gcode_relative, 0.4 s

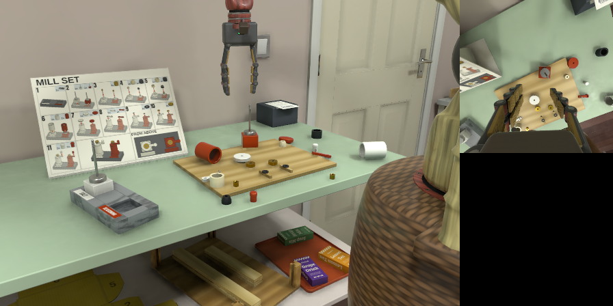R 717 -69 1060, -1 1 -100, -46 -89 0, 64. Camera -176 615 1253, 77 -55 -33, -59 -81 -2

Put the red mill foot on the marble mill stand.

G91 G1 X6.4 Y-35.7 Z-13.5 A-0.2 B0.0 C-3.2 S63.7
